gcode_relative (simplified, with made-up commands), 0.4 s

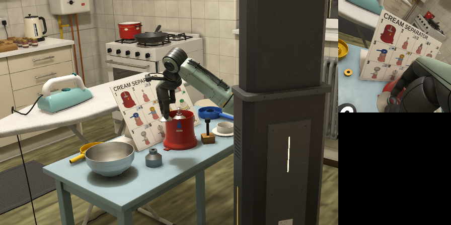R 342 249 197, -1 1 -100, 100 1 -1, 8, tips 20 37 149, 21 76 150, 8 53 76, -13 51 68. Base. Camera -1189 544 723, 93 -19 -32, -22 -98 -5

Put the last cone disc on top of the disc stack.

G91 G1 X74.1 Y-48.2 Z20.3 A0.0 B0.0 C0.0 S0.0
